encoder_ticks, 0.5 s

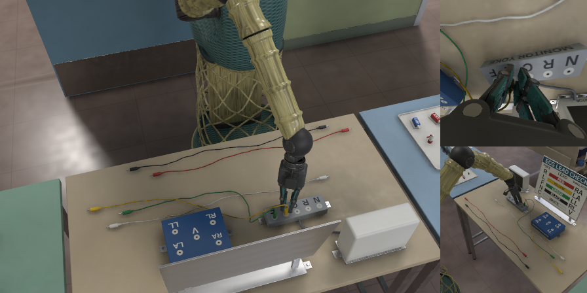R joints 130 -6 12 85 -29 -34 62, 898 -77 61, 27 -13 -95, 46 89 1, 11. Torso joints 587. Camera 1608 -418 1275, -63 12 -77, 21 98 -3
3532,1977,2188,3018,1720,1658,2752,11,587

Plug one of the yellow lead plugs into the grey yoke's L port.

3521,1978,2187,3015,1722,1660,2750,0,586
